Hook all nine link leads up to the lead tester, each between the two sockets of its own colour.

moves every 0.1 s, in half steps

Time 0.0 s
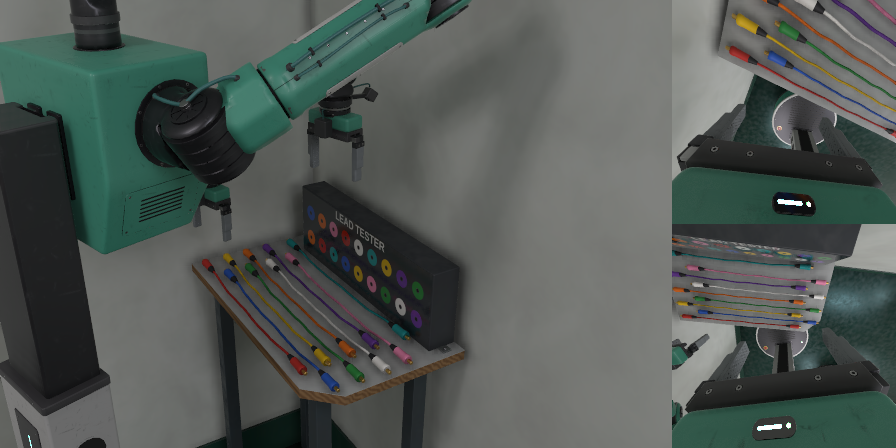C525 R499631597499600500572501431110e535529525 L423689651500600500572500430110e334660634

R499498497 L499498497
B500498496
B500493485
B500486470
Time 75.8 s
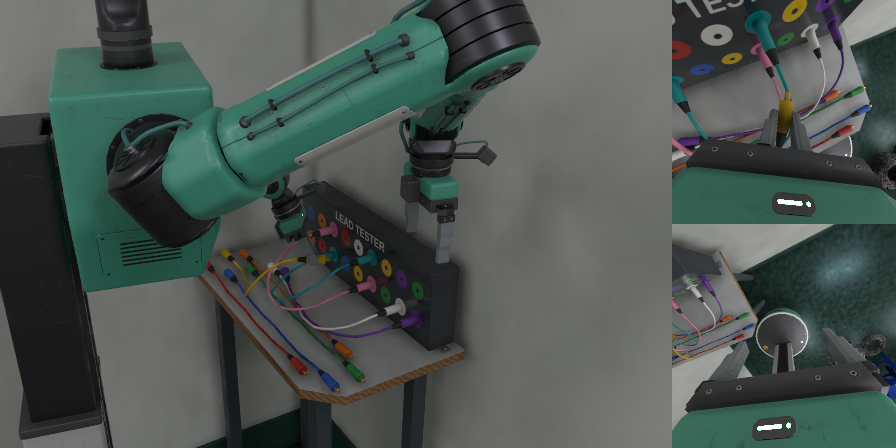C525 R536630513499600500530501405110e534529432 L490694623544589490499490401018e372645630

L563566580497440501500
L560588563497442501500
L553594546497448501500
L535576528497462501500
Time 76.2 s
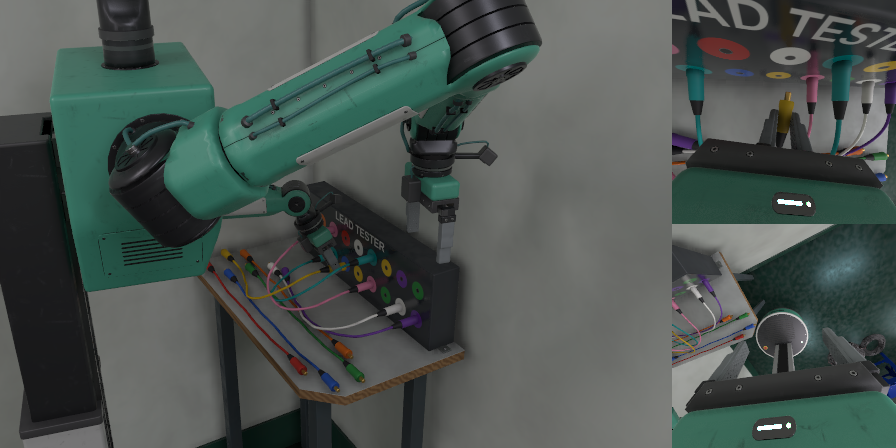C525 R536631513499600500530500405110e534529432 L501708637544590504535486407018e385659620

L521550515500476500500
L507524504500488500500
L501508498
hold
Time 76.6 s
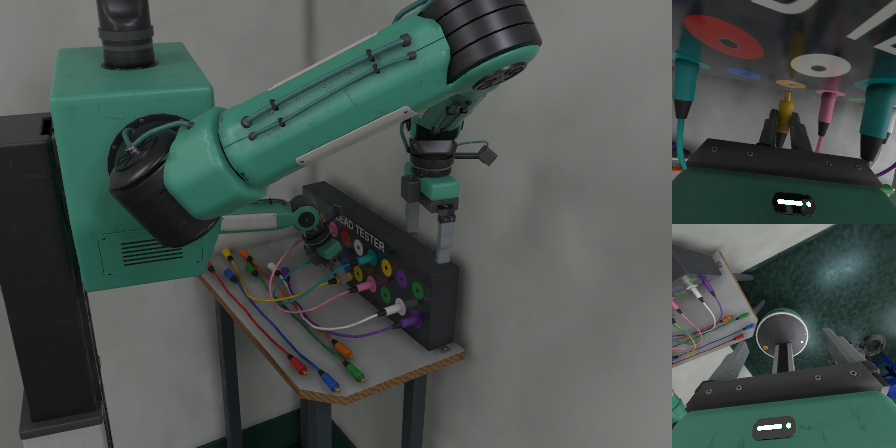C525 R536630513499600500530501405110e534529432 L505718641543590510550485415018e390663615

hold
hold
hold
L502496501502500501500
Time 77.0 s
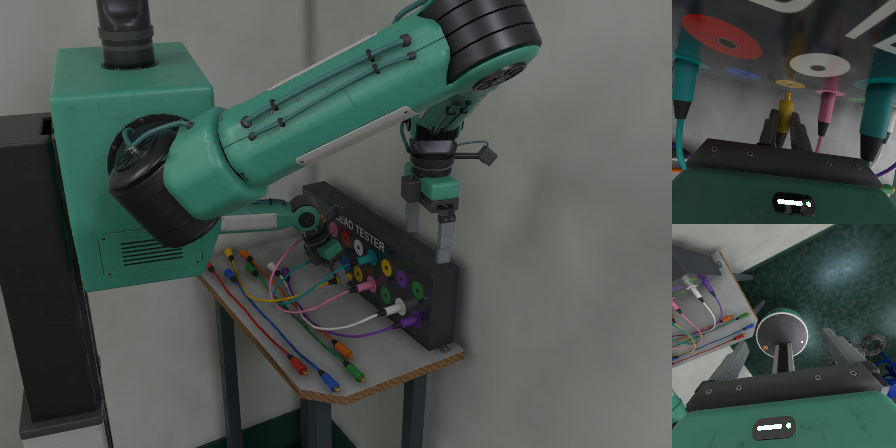C525 R536630513499600500530501405110e534529432 L505718641543590510550486414018e390663615

L506496502
L513496506503500499500
L517496507
L520498510
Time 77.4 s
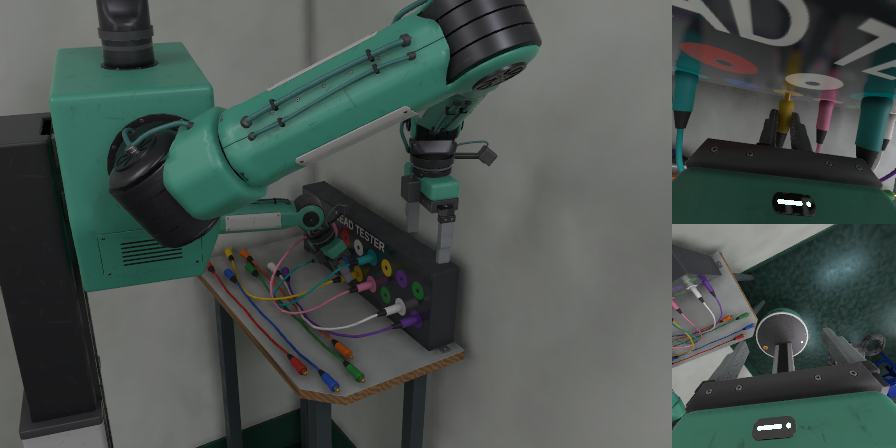C525 R536630513499600500530501405110e534529432 L508718642543590511550487414018e393663616

L520498510
L525498514
L524498512
L520498510
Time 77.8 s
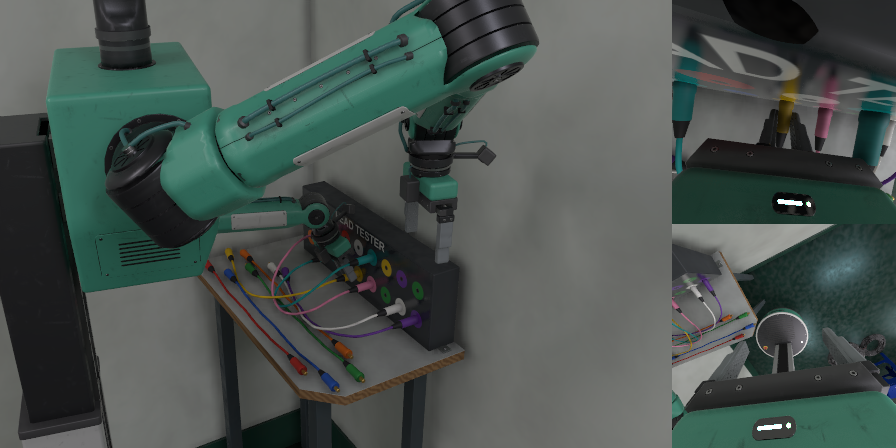C525 R535630512499600500530501405110e534529432 L510717644542590510550487414018e396663617

hold
hold
hold
L511498505
L505498504
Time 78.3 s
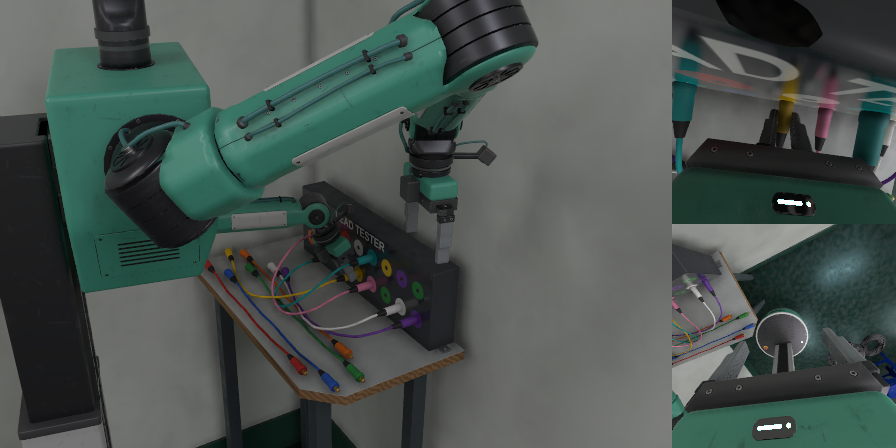C525 R536630513499600500530501405110e534529432 L510717644542590510550487414018e397663617

L502498501
L499498497
L497498497
hold
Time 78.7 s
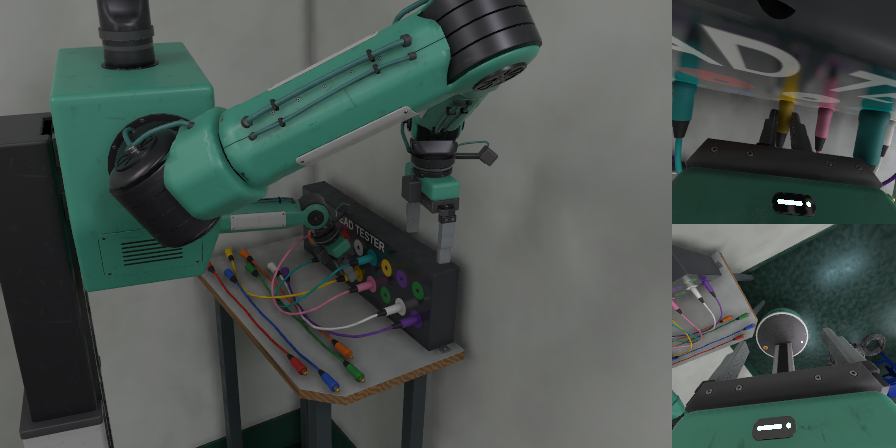C525 R536631513499600500530500405110e534529432 L510718644543590511550487414018e395663617

L499498497
hold
hold
hold
L497498497500500500512
